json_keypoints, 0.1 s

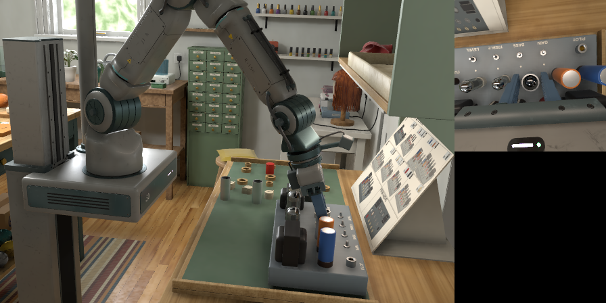R 597 -186 102, 35 1 -94, 3 -100 0, 36. Base. Camera 545 -1118 496, -16 95 -28, 98 17 4
{"arm": {"points": [555.0, -186.3, 213.9, 596.4, -157.7, 101.4, 597.9, -213.7, 101.7]}, "base": [0.0, 0.0, 0.000]}

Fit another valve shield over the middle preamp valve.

{"arm": {"points": [554.9, -184.4, 246.2, 595.3, -155.9, 133.3, 596.8, -211.9, 133.6]}, "base": [0.0, 0.0, -0.001]}
